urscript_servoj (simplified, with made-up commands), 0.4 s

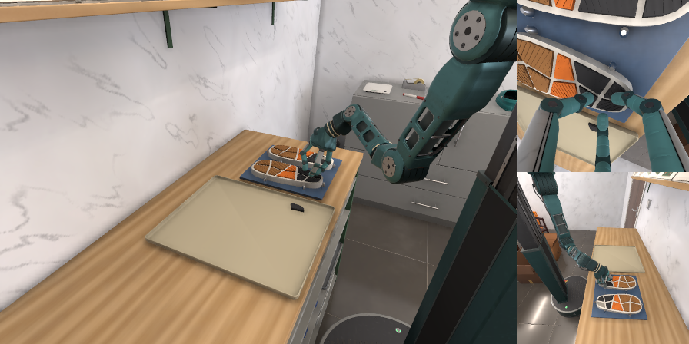R joints 71 14 91 39 -73 148, 322 -359 63, 26 16 -95, -82 56 -13, 32, tips 0 -25 152, 21 12 153, -21 12 152. Torso joints 750. Base. Camera 416 602 622, 9 -85 -51, -99 -11 1
servoj([1.2377, 0.2386, 1.5871, 0.6881, -1.2806, 2.5832])
rq_move(199)
set_thumb([0.000, -0.025, 0.152])
set_index([0.021, 0.012, 0.153])
set_middle([-0.021, 0.012, 0.152])
set_torso([0.750])
set_base([0.000, 0.000, 0.0000])

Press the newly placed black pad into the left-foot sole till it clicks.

servoj([1.2397, 0.2422, 1.4871, 0.7066, -1.2104, 2.5170])
set_index([0.022, 0.013, 0.153])
set_middle([-0.021, 0.012, 0.153])
set_base([0.000, 0.000, -0.0002])
